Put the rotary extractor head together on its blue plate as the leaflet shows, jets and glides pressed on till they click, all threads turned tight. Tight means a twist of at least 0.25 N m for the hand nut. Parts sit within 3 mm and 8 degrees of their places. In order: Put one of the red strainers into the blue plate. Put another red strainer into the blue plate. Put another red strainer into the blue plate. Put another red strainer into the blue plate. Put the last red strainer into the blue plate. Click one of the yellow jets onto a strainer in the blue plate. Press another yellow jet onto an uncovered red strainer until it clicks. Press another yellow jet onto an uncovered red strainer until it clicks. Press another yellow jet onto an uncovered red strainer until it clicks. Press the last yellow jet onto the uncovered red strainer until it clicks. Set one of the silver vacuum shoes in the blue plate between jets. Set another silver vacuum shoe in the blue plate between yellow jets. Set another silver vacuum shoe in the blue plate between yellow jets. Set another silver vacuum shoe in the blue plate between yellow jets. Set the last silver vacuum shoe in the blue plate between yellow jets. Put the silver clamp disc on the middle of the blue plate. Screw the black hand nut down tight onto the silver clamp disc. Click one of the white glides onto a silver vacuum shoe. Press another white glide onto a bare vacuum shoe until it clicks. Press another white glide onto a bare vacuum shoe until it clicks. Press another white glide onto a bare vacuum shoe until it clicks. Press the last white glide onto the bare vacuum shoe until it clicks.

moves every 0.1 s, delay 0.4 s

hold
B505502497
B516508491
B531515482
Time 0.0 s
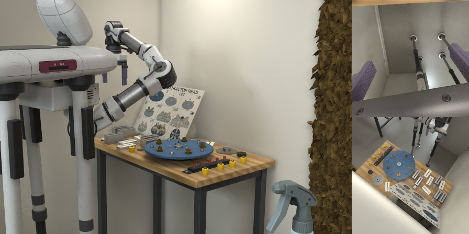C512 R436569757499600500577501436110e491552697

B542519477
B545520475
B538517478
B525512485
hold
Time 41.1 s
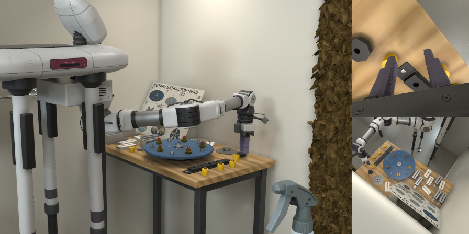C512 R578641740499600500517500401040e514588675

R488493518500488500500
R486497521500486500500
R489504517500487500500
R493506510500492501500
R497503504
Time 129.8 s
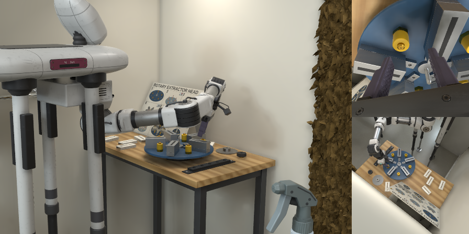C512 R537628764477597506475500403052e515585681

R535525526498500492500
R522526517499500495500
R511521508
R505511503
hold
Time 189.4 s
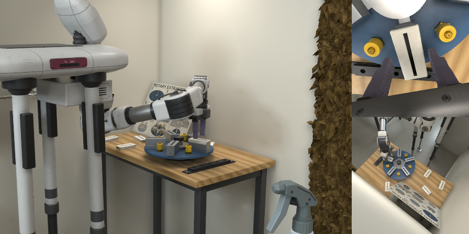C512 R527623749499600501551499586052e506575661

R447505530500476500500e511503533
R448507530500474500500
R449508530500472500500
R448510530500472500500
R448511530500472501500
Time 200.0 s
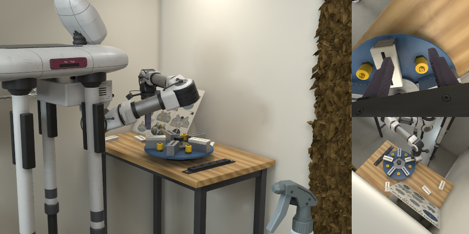C512 R468622776499600500480500598052e512568700

R462511545501481500500e480508558
R462513545501482500500
R463514545501483500500
R463515545501484500500
R464517544501485500500
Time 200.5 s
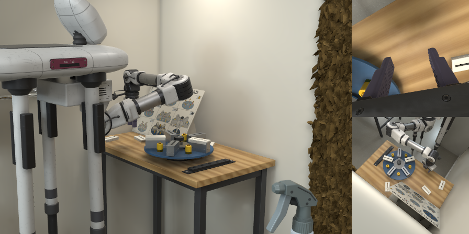C512 R448626799500600499450501587052e505570733

R465520542501487500500
R469523538501490500500
R477523529
R486520519501498501500
R494512509
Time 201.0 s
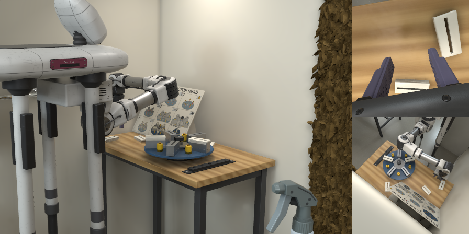C512 R428634822500600499427501568052e489576759

hold
hold
R501500500
R501502500
R502510499
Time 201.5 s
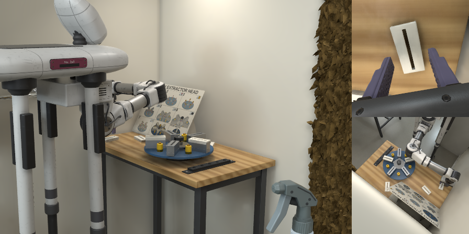C512 R419643833499600500422500563052e481581767

R502518499500501500500
R502522499
R501520500
R500512500
R500504500
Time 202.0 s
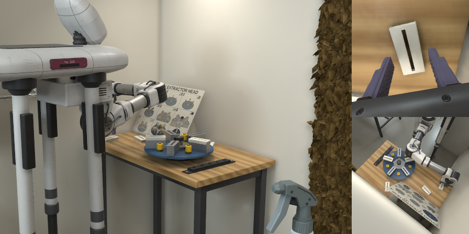C512 R420646833499600500422499563052e482583766

hold
hold
R500500500500500500460
R500500500500500500460
R500500500500500500460
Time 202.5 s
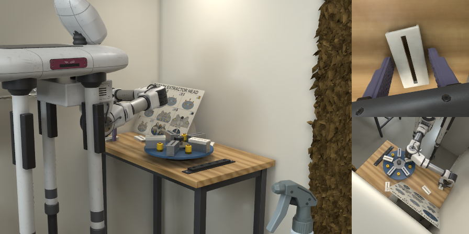C512 R420652833499600500423499564052e482585767

R500500500500500500460
R500500500500500500490
R500500500500500500490
R500497500500500500490
R501486498
R505474494500499499500
R516468482500498499500e516485483
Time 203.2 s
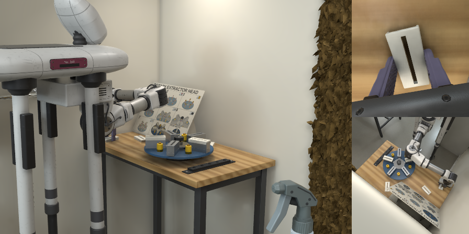C512 R420652833499600500423499564040e482585767

R526468469499497499500
R533471461499496499500
R535476457499495499500
R536481455499494499500
R537484455499493499500
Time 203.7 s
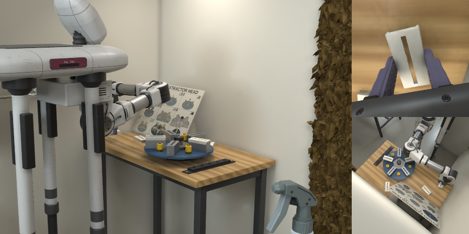C512 R426640826501600500421500562040e488579760

R538485454499493499500
R539487453498493498500e525499448
R539489453498492498500
R539490454498492499500
R538490454498492499500
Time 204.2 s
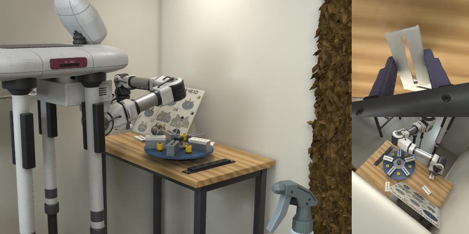C512 R445629803502600501415502553040e504573735

R538492453498493498500
R539493453499493498500
R539494453499493499500
R539495453498493499500e495498432
R539496453498493499500e489497433
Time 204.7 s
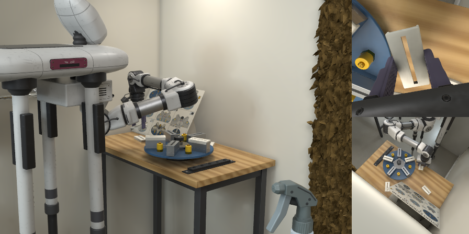C512 R465624779505600499409505541040e513574705

R539498453499494499500e481493432
R539500454499495499500e479500435
R537503455499496499500e477505442
R533507459e474501450
R524513471499499500500e480500465
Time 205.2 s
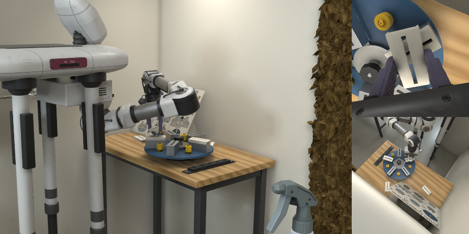C512 R485622754507600499405507529040e510575670

R513515483
R505510494
hold
hold
R501501500
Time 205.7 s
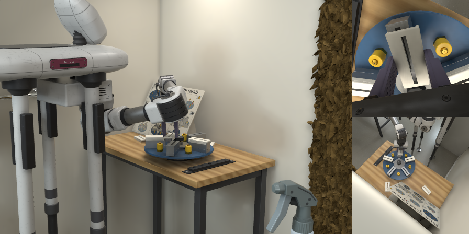C512 R500626737508600498403508525040e500576648

R502503500
R502506500
R501507500
R501505500
R502503499500500499500
R503501499
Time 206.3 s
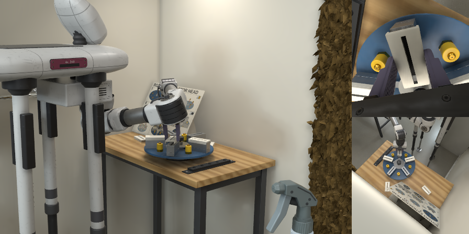C512 R501628736508600498404508525040e500578647

R504501499500500500500
R503501500500500502500
R502502500501500504500
R501502500501500505500
R500502500502500505500
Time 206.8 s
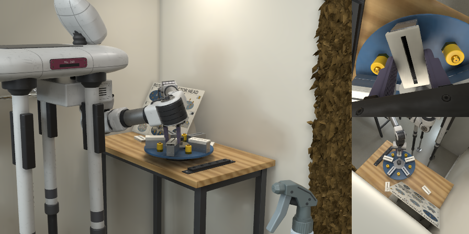C512 R501630736508600498403508525040e500579647

R500502500
hold
hold
hold
R500503500
